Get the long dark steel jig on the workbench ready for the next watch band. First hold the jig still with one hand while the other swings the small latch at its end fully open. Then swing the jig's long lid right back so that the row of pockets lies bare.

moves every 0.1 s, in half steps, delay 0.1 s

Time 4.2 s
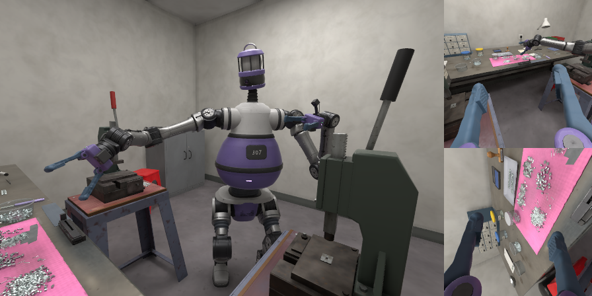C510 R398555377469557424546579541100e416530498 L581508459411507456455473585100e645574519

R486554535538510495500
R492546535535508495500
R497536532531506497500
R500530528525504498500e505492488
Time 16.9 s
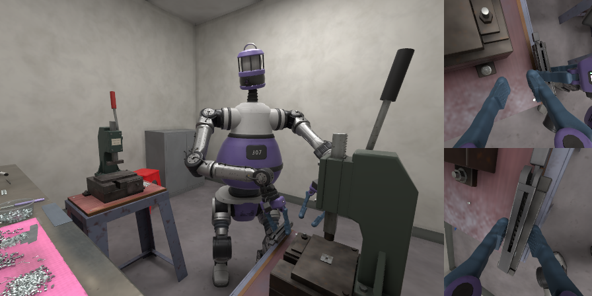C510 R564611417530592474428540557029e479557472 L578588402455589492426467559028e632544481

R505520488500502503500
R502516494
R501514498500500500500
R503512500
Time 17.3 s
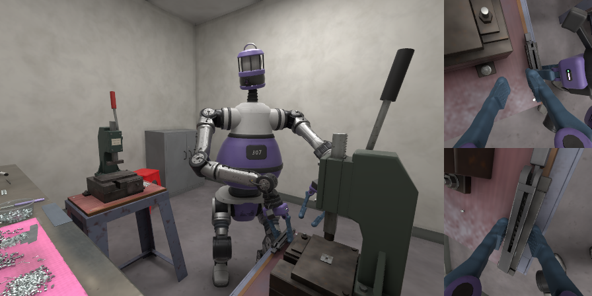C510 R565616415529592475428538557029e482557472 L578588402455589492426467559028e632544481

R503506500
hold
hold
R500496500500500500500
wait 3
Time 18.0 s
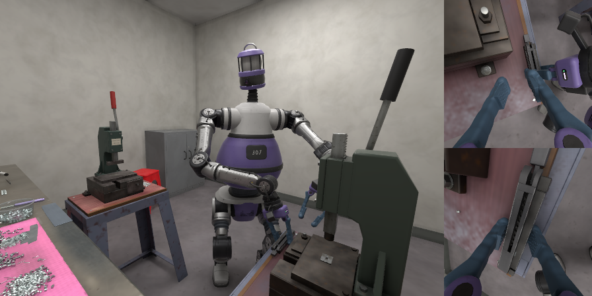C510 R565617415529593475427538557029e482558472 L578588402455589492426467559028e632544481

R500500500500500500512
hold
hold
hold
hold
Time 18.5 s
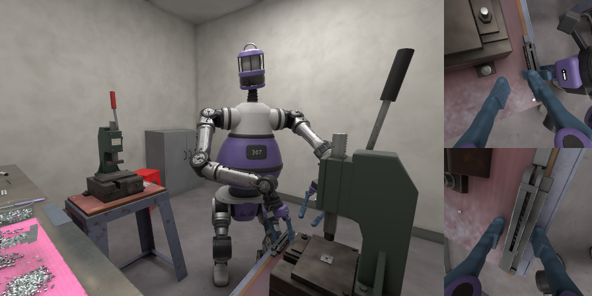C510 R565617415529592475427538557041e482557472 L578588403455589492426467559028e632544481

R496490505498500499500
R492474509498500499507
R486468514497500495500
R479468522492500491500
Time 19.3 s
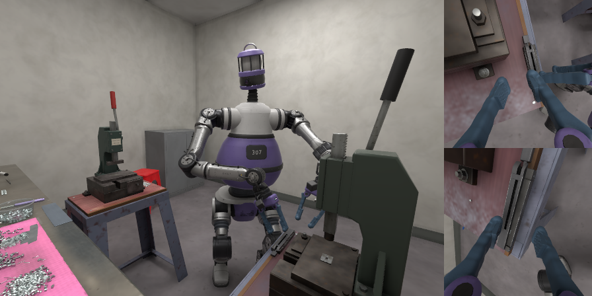C510 R559608423541585466434553552048e463561480 L573592403460591488424474560028e629546482

R477492531487500479500 L442540507484500482500
R484492526490500484500 L445538507485500480500
R491496514494498492500 L452532505487500484500
R497498503 L462526505489500488500
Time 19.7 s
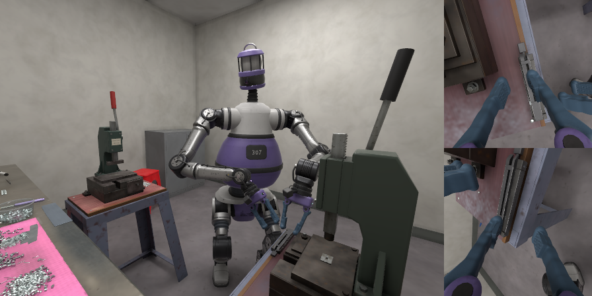C510 R554606429552575459441566546048e453564487 L561600405473594478422492562028e622549482

R500500500500500500500 L479518503494500492500
hold
L500500500
hold
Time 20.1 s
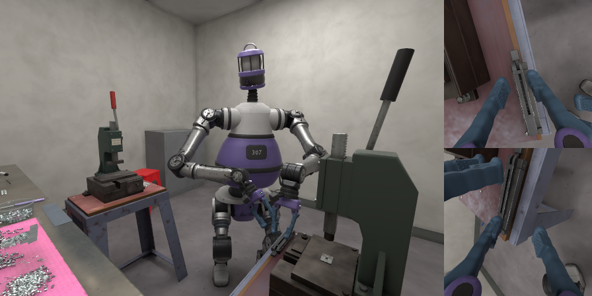C510 R554606429552574459441567546048e453564487 L557603405477594474422498562028e619549482

hold
L502510501
L500524503
L500530503
L500528503
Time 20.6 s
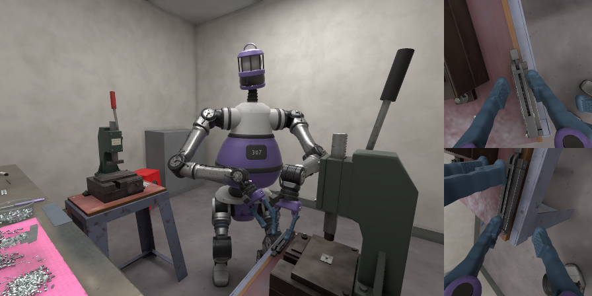C510 R554606429552574459441567546048e453564487 L557606406477594475422498562028e619550483

L499522502
L499516502
L500512500
L500510500
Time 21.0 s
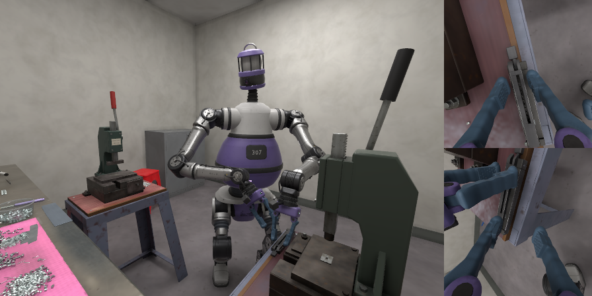C510 R554606429552574459441567546048e453564487 L557611406477594474422498562028e618552484

L500506500
hold
L500502500500500500472
hold
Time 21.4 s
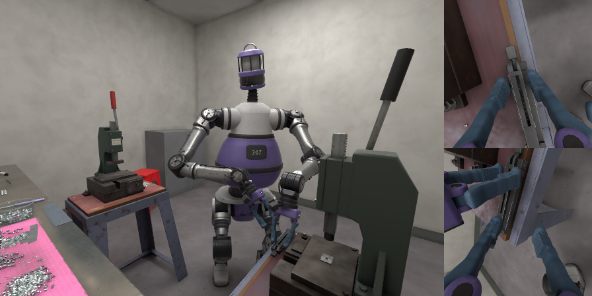C510 R554606429552574459441567546048e453564487 L557612406477594474422498562028e618552484

hold
hold
hold
hold
L500496500496500502500
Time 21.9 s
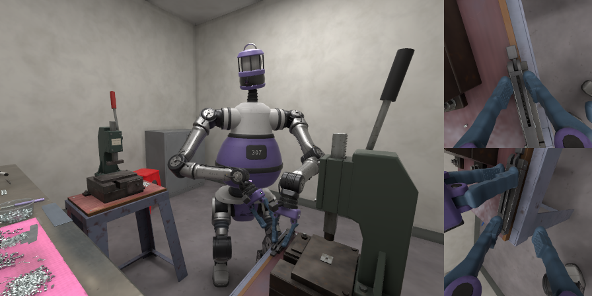C510 R554606429552574459441567546048e453564487 L557612406477594475422498562018e618552484

L502492501493500505500
L502488501493500505500
L503488500493500505500
L500488500492500506500
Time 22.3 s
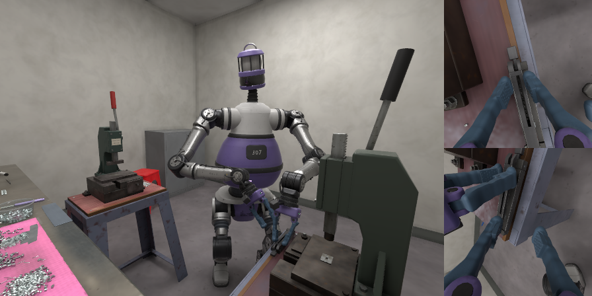C510 R554606429552574459441567546048e453564487 L558610406474592471422498562018e622554485

L500488500492500506500
L500490500493500505500
L500488500492500506500
L502484501488500508500
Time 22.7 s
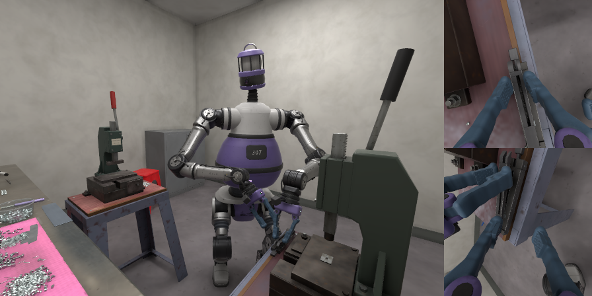C510 R554606429552574459441567546048e453564487 L558608406470589465422498562018e626555487

L503480503485500511500
L506474505479500516500e537528533
L508468506473500520500e545532542
L510466510472500521500
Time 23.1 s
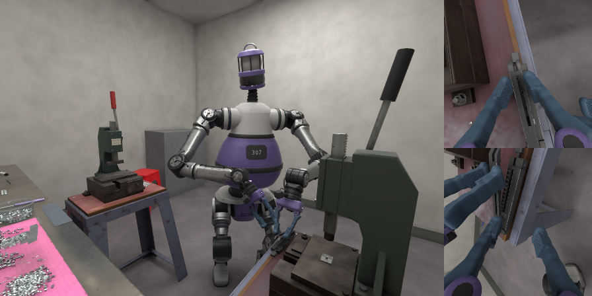C510 R554606429552574459441567546048e453564487 L559603407461580454422498562018e634561494

L513466513472500521500
L513468516472500521500
L514470517471498523500
L516472518472500524500
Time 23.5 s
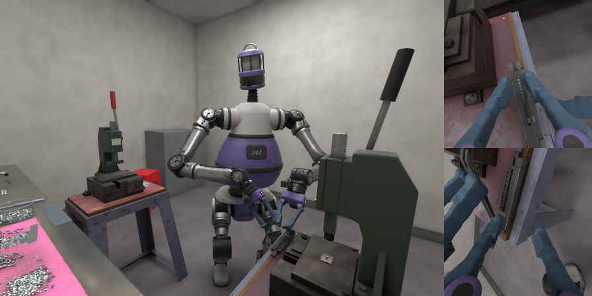C510 R554606429552574459441567546048e453564487 L561596410449560438422499562018e643567505

L516472518474500522500
L516474521472500521500
L517476524472500521500
L518478525474500522500e506528562
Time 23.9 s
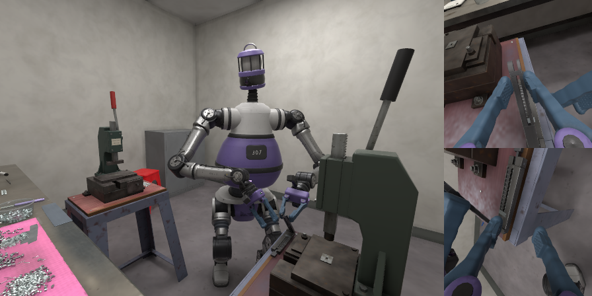C510 R554606429552574459441567546048e453564487 L565589414441535427422499563018e649572518

L521480525474498522500e503526559
L521482525471498523500e513512547
L522484526471500523500
L522488526471500523500
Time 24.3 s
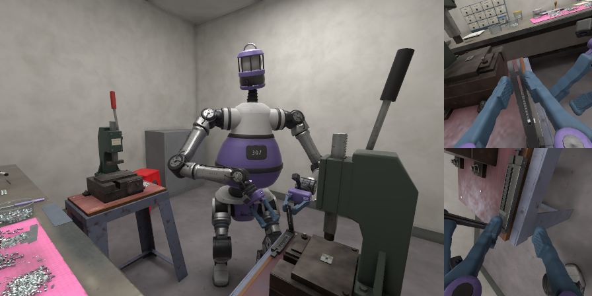C510 R554606429552574459441567546048e453564487 L569585420438508422422498562018e652574528

L524490528471498523500
L523490529471498523500
L523492529471500523500
L523494529471500523500e503496497
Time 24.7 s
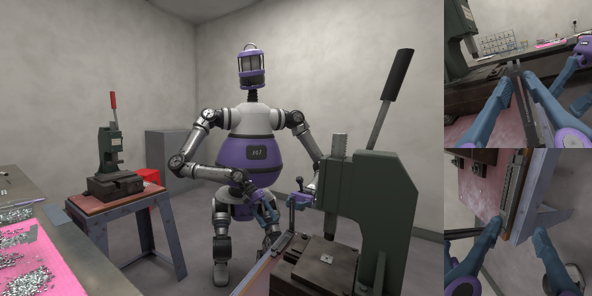C510 R554606429552574459441567546048e453564487 L574584426439481423422498562018e655573530

L523498529474500522506e500496490
L529502537476500519500e501500498
L534510544480500515500e503502513
L537518546e512500526
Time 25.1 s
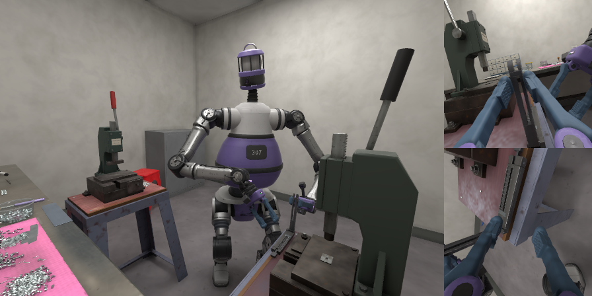C510 R554606429552574459441567546048e453564487 L580584434444458429422498563018e656573531

L537526546499500502500e523494532
L534536544505500497500
L529544540508500494500
L526552537511500493500
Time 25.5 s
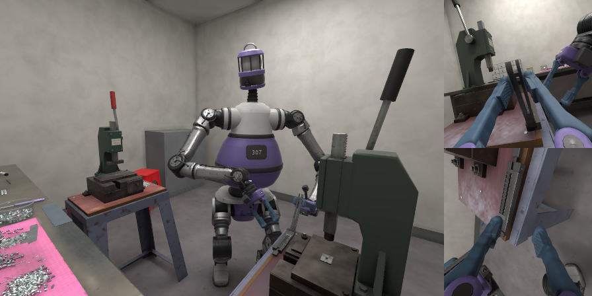C510 R554606429552574459441567546048e453564487 L588590444444456429422499563018e661571537

L523558532512500492500
L518560525513500490500
L516560518513500490500
L510556513513500490500
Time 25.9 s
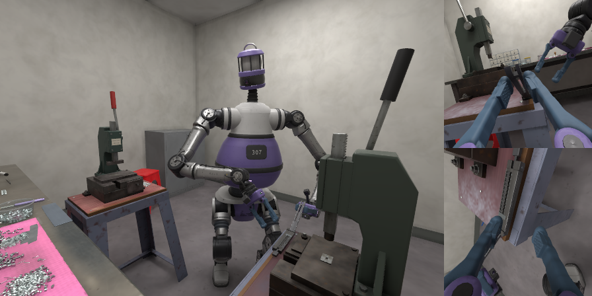C510 R554606429552574459441567546048e453564487 L593602451442466426422498562018e663571541

L505548507512500489500
L502540504510500490500
L500536503509500492500
L500532500511500493500
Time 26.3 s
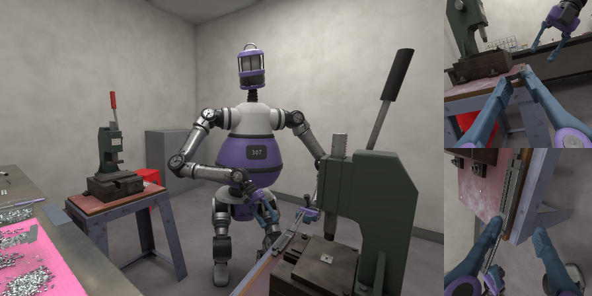C510 R554606429552574459441567546048e453564487 L595613452440476424422499562018e663571541

L498528499508500494500
L498516499505500497500
hold
hold
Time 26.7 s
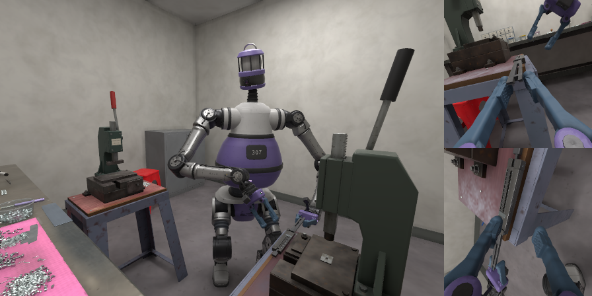C510 R554606429552574459441567546048e453564487 L594618452439482423422498562018e662571541

hold
L500500500500500500527
hold
hold
hold
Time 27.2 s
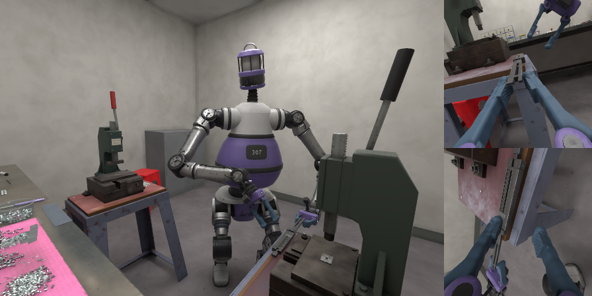C510 R554606429552574459441567546048e453564487 L594618452439482423422498562035e662571541

hold
hold
R504502495503500503496 L508500509501500498500
R513504490506500508500 L521500525504500495500
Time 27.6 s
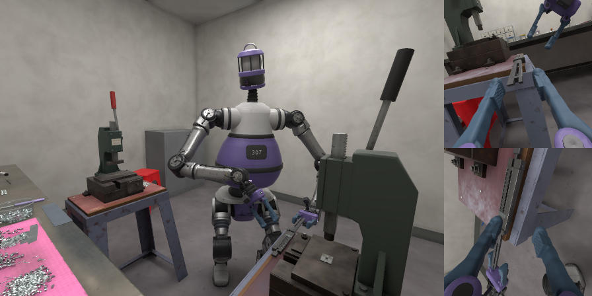C510 R555606429552575459441566546048e454563486 L595617453439483423422498562045e663571542

R521506487510500513500 L534498538508500494500
R526508485514500517500 L541492544512500492500
R525510482516500518500 L541478529517500486500
R525508482515500520500 L536458501522500482500
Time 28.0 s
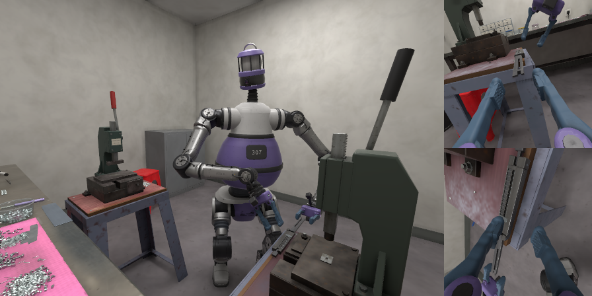C510 R560608425543584467434554552044e464561479 L603615461438495421421498562045e674562549

R527508483515500520500 L528444482527502480540
R527508483513500519500 L523440475528502479540
R524512483511500515500 L522442474526500478540
R521520484508500512500 L519448474526500478536
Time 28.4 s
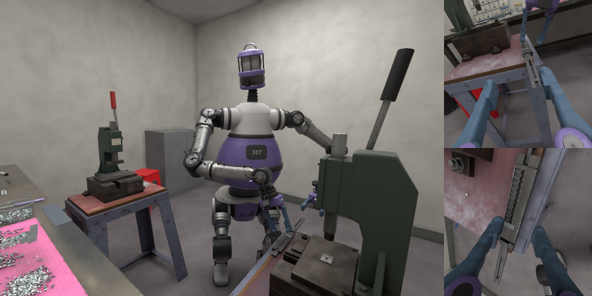C510 R565610422531592476428539557044e478558473 L609603456439521423421498562085e684548551

R517524488505500507500 L516452474528502479500
R511522493 L513452475528502479500e502494510
R507520495500500500500 L513452475529500477500e500502500
R504520495 L516452474529500477500e503494477
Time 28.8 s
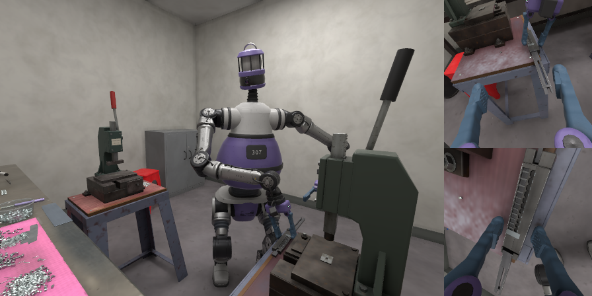C510 R568615420528594478426535558044e484557472 L612592450444546431422498562100e686545552

R503514497 L519454474528500479500
R501506498 L518456476525500479500
R502502501500500500460 L514462480522500482500
R502500501500500500460 L509472486517500486500
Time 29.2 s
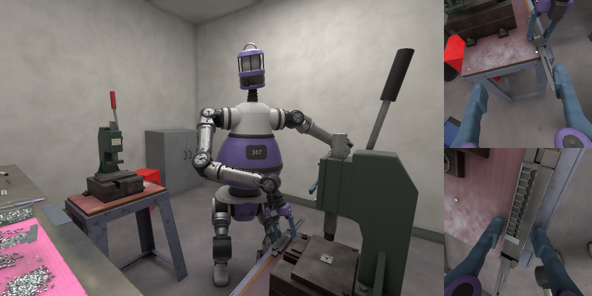C510 R569617419528594478426535558044e485558472 L616582445453566442421498562100e687543543

R502500501500500500460 L505484491509500492500
R500500500500500500470 L501494496504500498500
hold
hold
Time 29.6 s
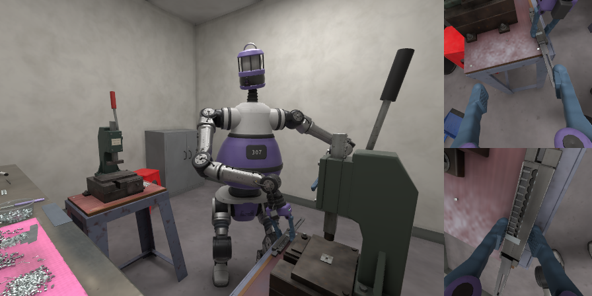C510 R569617419528594478426535558030e485558472 L616580444455571445421498562100e686543540

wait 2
R496482502
R489464504
R479446501498504499500
R460440498500510500500
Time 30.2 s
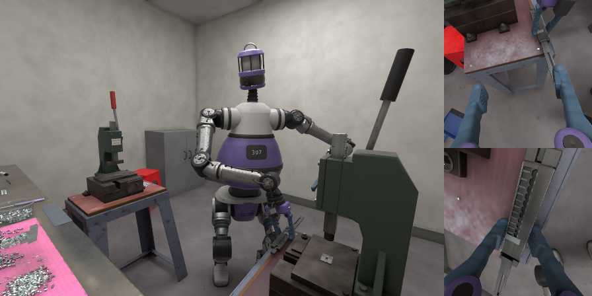C510 R567613420527594478426535558030e481557471 L616580444455570445421498562100e686543540

R435446488500516500500
R414458478500524500500
R402466474498528499500
R398466473498528499500
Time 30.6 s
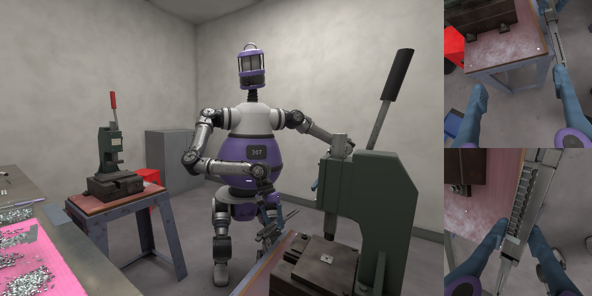C510 R552603417524594474436535568030e467554472 L616580444455570445421498562100e686543540

R398466473500528500500
R399468474499528502500
R399468474499528502500
R398468473500528500500
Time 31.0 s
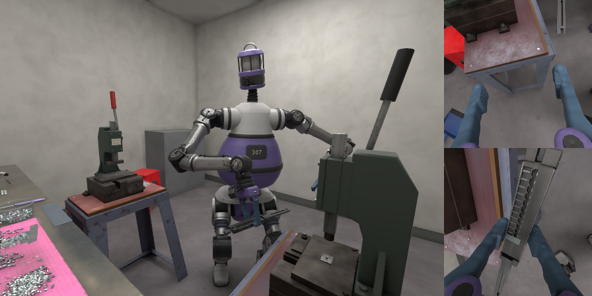C510 R529596411518593468452536580030e453551476 L616580444455570445421498562100e686543540

R398468473498528499500
R398470473497530500500
R398472476499530502500
R398474476500528500500
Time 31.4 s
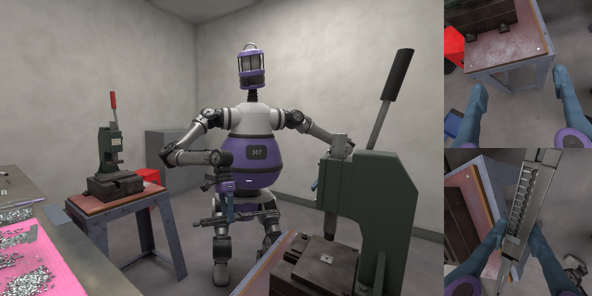C510 R507590405511593464471537588030e441547480 L616580444455570445421498562100e686543540

R397476475498528499500
R395478476499528502500
R397480477499528502500
R395480476497530500500
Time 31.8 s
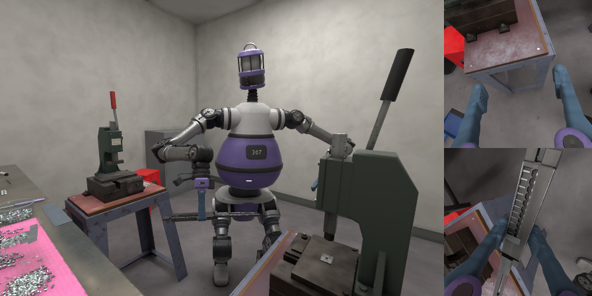C510 R484586400503593463490538592030e433543484 L616580444455570445421498562100e686543540

R395484476497530500500
R395486476499528502500
R395486476499528502500
R395488476497530500500
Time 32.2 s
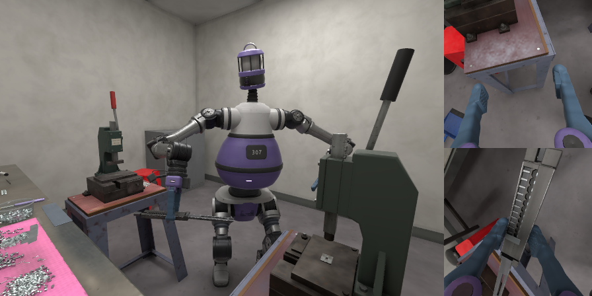C510 R461583394494592462511538592030e428539487 L616580444455570445421498562100e686543540

R396490479497530500500
R396490479500528500500
R394490478499528502500
R395490476497528500500
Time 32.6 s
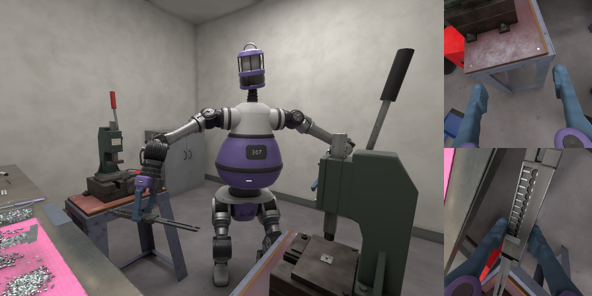C510 R437582389486592464531539587030e426536487 L616580444455571445421498562100e686543540

R396492479497530500500
R397490477497530500500
R403494480499526502500
R416500483499522502500
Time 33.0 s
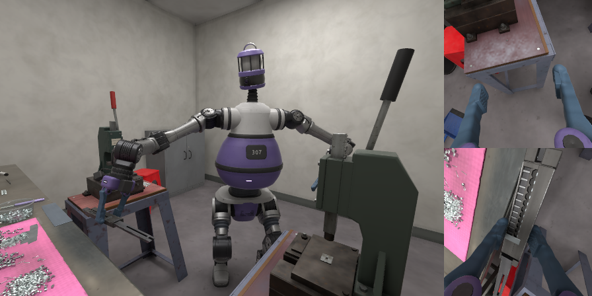C510 R414581384479592467550539577030e429533482 L616580444455571445421498561100e686543540

R448512488497514503500
R481522495499506502500
R498516499
hold
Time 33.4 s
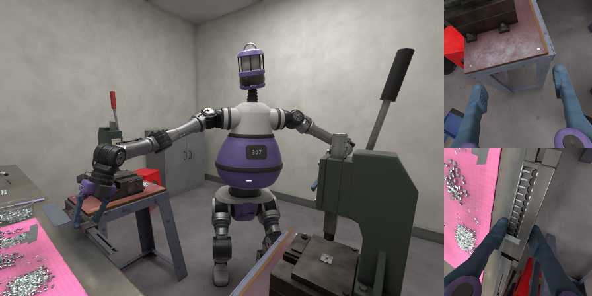C510 R404586382475592469556540572030e433533478 L616580444455571445421498562100e686543540

R502496501
hold
R500498500
R498506496
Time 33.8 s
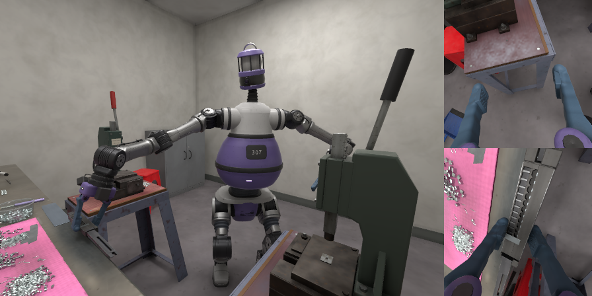C510 R404586382475592468556540572030e433533478 L616580444455571445421498562100e686543540

R495514493
R495516493
R498514496500500500500
R500510497
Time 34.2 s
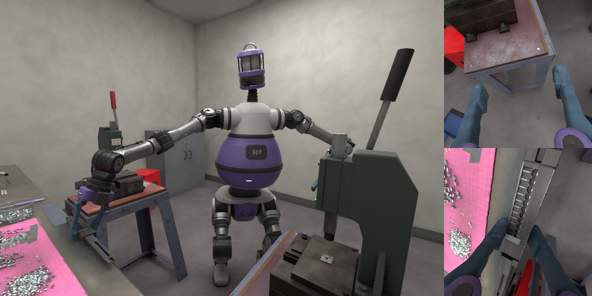C510 R403590381475592469556540573030e436533476 L616580444455571445421498562100e686543540

R500508500
R498506499
hold
hold
